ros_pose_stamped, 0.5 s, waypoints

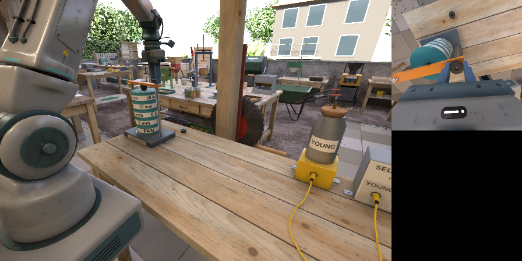R 573 167 296, 0 0 -100, -32 -95 0, 30. Base. Camera -32 -388 408, 79 46 -40, 50 -86 -1
pose: {position: {x: 0.5734, y: 0.1667, z: 0.2961}, orientation: {x: 0.987, y: -0.161, z: -0.002, w: 0.000}}
gripper: {position: 0.0303}
base: {forward: 0.0000, left: 0.0000, turn_left: 0.000}

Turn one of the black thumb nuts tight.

pose: {position: {x: 0.5733, y: 0.1678, z: 0.2961}, orientation: {x: 0.760, y: -0.650, z: 0.000, w: 0.005}}
gripper: {position: 0.0001}
